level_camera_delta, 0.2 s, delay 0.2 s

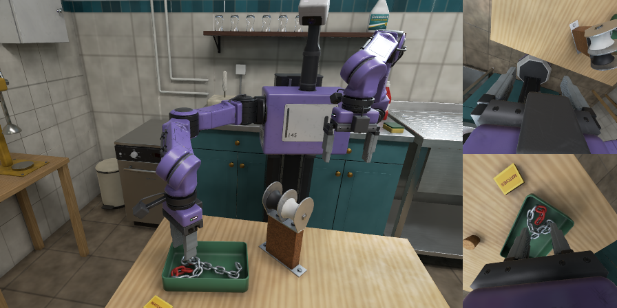R -106 458 510, 0 100 -1, -65 0 76, 42. L 297 276 640, 0 100 0, -100 0 -2, 94. Camera 546, 0 39 92, 100 -1 0

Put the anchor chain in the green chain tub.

R500419500501500499500 L500500500
